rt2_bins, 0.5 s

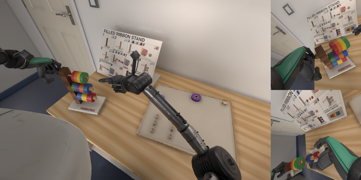R 587 83 197, 4 98 -19, 71 -16 -68, 57, tips 15 11 124, 24 83 126, 7 83 125, -10 41 66, -21 40 59. L 559 318 208, 0 -18 -98, -100 4 -1, 19, tips 17 -24 106, 17 -71 108, 6 -44 74, -10 -40 66, -22 -39 59. Base. Camera 178 -152 601, 67 17 -72, 20 -98 -4

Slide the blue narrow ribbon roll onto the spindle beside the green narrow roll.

0 147 73 108 54 127 131 103 128 128 128 128 128 128 128 128 128 128 128 128 128 128 128 128 128 128 128 128 128 205 128 128 128 128 128 128 128 128 128 128 128 128 128 128 128 128 128 128
